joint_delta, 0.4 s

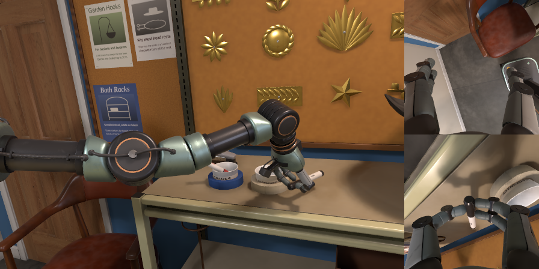R joints 55 58 32 -134 78 80, 535 -773 51, 45 -9 -89, 55 81 20, 12, tips 0 -17 130, 12 12 131, -12 12 131. L joints 34 134 144 -60 69 -73, 336 332 273, 41 15 -90, -35 -89 -30, 126, tips 0 75 145, 12 -74 147, -12 -74 147. Torso joints 671. Camera -230 -868 426, 88 40 -28, 39 -92 -10

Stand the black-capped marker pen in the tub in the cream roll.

R562471484481561672488t500505498i500497498m500496498 L500499500500501500500
